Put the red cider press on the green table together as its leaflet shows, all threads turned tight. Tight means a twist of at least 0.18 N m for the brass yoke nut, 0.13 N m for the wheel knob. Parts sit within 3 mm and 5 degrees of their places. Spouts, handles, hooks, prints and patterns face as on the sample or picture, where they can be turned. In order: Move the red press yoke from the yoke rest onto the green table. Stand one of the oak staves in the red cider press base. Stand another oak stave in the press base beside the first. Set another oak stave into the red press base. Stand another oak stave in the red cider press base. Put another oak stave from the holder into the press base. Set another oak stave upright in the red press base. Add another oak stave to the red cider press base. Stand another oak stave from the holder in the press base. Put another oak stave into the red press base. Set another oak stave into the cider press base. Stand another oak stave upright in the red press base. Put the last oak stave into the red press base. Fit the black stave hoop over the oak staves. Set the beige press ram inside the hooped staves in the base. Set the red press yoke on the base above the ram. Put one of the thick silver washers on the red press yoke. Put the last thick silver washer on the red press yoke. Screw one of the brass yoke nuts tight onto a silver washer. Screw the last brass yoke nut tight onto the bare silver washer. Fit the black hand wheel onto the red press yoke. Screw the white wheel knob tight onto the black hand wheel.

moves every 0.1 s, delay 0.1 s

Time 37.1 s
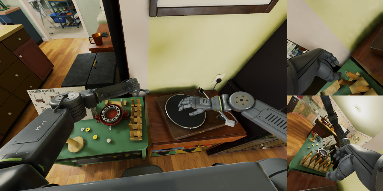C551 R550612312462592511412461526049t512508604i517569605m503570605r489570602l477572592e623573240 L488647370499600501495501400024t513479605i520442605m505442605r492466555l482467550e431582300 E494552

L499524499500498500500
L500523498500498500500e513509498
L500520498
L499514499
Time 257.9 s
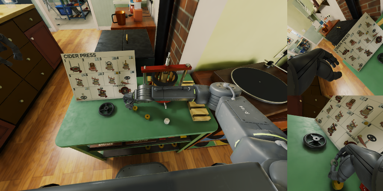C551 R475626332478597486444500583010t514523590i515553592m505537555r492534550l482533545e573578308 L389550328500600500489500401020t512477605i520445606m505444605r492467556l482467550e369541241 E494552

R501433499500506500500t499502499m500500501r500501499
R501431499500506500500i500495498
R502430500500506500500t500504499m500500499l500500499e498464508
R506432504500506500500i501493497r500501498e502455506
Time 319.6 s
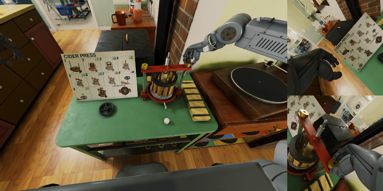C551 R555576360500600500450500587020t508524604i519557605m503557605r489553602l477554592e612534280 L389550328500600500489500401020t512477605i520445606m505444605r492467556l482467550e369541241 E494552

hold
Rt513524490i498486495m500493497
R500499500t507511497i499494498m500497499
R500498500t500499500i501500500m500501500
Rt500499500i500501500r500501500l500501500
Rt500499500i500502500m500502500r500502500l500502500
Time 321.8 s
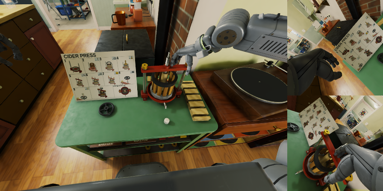C551 R536572341501600501440500580067t512500604i518579605m503580605r489579602l477580589e612531279 L389550328500600500489500401020t512477605i520445606m505444605r492467556l482467550e369541241 E494552

R456528451500492501500l500499501e486495516
R455528451500492501500
R453528454500492501500l500500501
R451529459499492500500
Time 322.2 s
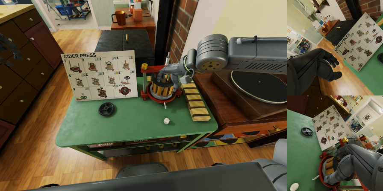C551 R521581325500600501433499575068t512499604i518580605m503580605r489579602l477580590e608530284 L389550328500600500489500401020t512477605i520445606m505444605r492467556l482467550e369541241 E494552

R446530468499492500500
R442530479499492501500e443500547
R439530492500492501500e437504545
R438529503500492501500
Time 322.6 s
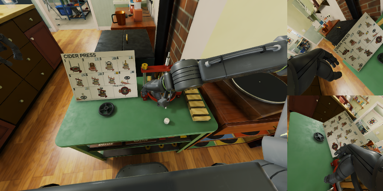C551 R504591315501600500427500568068t512499604i518580605m503580605r489579602l477579590e594528298 L389550328500600500489500401020t512477605i520445606m505444605r492467556l482467550e369541241 E494552

R438528511500492501500
R438527516500492501500
R438527519501493501500
R439527520501493501500e440522518
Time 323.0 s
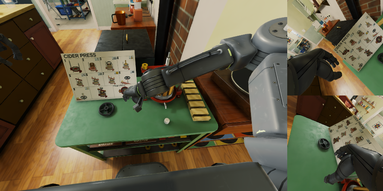C551 R484600317501600500421501561068t512499604i518580605m503580605r489579602l477579590e573532310 L389550328500600500489500401020t512477605i520445606m505444605r492467556l482467550e369541241 E494552

R439527520501493501500e440522513
R439527520501492501500e440521508
R439528520501492501500e441525504
R441528520501493501500e442525499
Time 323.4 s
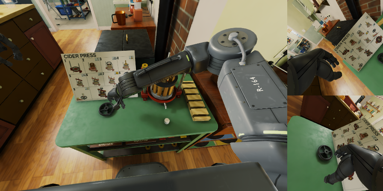C551 R463610323501600499416501555068t512499604i518580605m503580605r489579602l477579590e553539315 L389551328500600500489500401020t512477605i520445606m505444605r492467556l482467550e369541241 E494552

R448528518501494501500
R457527515501494502500e460534496
R471524511e475535496
R483520508501497501500e485535497
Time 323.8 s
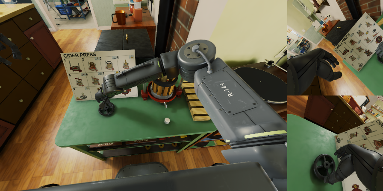C551 R445619329501600499412501548068t512499604i518580605m503580605r489579602l477579590e536547315 L389550328500600500489500401020t512477605i520445606m505444605r492467556l482467550e370541241 E494552

R493513505
hold
hold
R501500500
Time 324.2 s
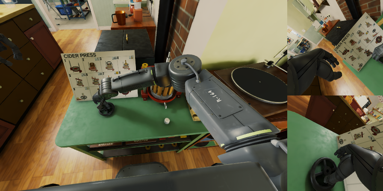C551 R441624331500600500411500545068t512499604i518580605m503580605r489579602l477579590e532556314 L389550328500600500489500401020t512477605i520445606m505444605r492467556l482467550e370541241 E494552

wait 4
R502499500
hold
hold
hold
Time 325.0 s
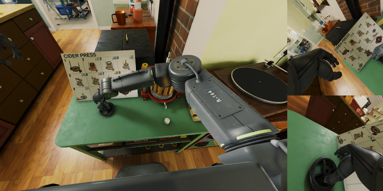C551 R441625332500600500411500545068t512499604i518580605m503580605r489579602l477579590e532556314 L389550328500600500489500401020t512477605i520445606m505444605r492467556l482467550e370541241 E494552

R501506499e501511499
R502513498500499501500e501521499
R502519498e504530497
R502519499t500505500i500497500m501497500r501498500l500497501e504531496
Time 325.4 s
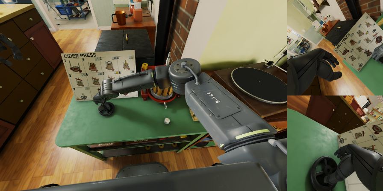C551 R441627332500600500411500545068t512499604i518580605m503580605r489579602l477579590e533559314 L389550328500600500489500401020t512477605i520445606m505444605r492467556l482467550e370541241 E494552

R501514499t500507500i500491500m501491500r501492500l500495501e502525496
R501508499t500507500i500489500m500488500r500489500l500495501e501518497
R501503499t500506500i500495500m500495500r500496500l500496500
Rt500506500i500499500m500501500r500496500l499498499
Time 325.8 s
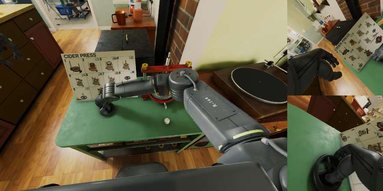C551 R441632332499600500410500544056t512504604i518572605m503572605r490571602l478571593e534567313 L389550328500600500489500401020t512477605i520445606m505444605r492467556l482467550e370541241 E494552

Rt501516500i500496500m500500499
Rt502524498i500491500m500496500
Rt502524497i499488499m500493499
Rt501524497i499486499m500491499r500497499l500499500
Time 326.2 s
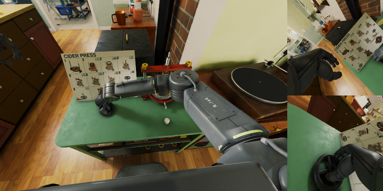C551 R441632332499600500410499544054t513507604i518574605m503574605r490570602l477570592e534568313 L389550328500600500489500401020t512477605i520445606m505444605r492467556l482467550e370541241 E494552

R501494499i499485499r500496499
R501482499
R501465499500501500500
R501448499500502500500
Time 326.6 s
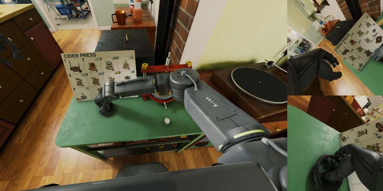C551 R441629332499600500410500545053t513507605i517573605m503573605r489569602l477569592e535567313 L389550328500600500489500401020t512477605i520445606m505444605r492467556l482467550e370541241 E494552

R501435499500503500500
R501430499500503500500e503462504
R501428499500503500500e501459502 Le500497499
R501428499500503500500e499460501
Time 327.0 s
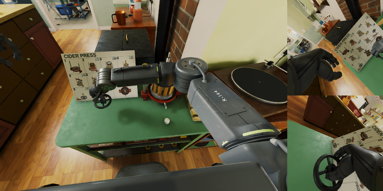C551 R441610332499600500412499547053t513507605i517572605m503573605r489569602l477568592e537558315 L389551328500600500489500401020t512477605i520445606m505444605r492467556l482467550e370542241 E494552

R505429500500504500500e503461499 Le500502502
R512431502e508463499
R524436506500503500500
R536444511500503499500
